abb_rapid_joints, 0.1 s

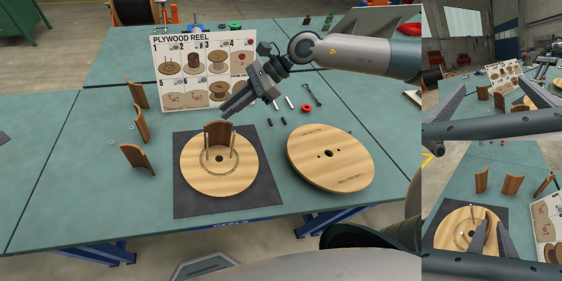R joints 89 64 -91 119 -68 50 -37, 533 -174 1041, 10 69 -72, 99 -13 1, 24. L joints 9 31 46 144 -85 80 -5, 452 323 1200, 75 -65 -7, -65 -76 5, 128. Torso joints 730. Base. Camera 126 -20 1448, 59 -16 -79, -26 -97 0
T_ROB_R: MoveAbsJ [88.8,64.0,-91.4,119.4,-67.6,49.7,-36.9], vmax, fine, tool0;
T_ROB_R: g_MoveTo 24.3;
T_ROB_L: MoveAbsJ [8.6,31.5,46.4,143.5,-85.2,80.2,-5.2], vmax, fine, tool0;
T_ROB_L: g_MoveTo 128.0;
Set_torso [730.3];
Set_base [0.0,0.0,0.0];

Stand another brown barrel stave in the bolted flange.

T_ROB_R: MoveAbsJ [90.7,65.1,-90.8,119.0,-65.1,51.9,-37.9], vmax, fine, tool0;
T_ROB_L: MoveAbsJ [8.6,31.4,46.3,143.5,-85.2,80.2,-5.2], vmax, fine, tool0;
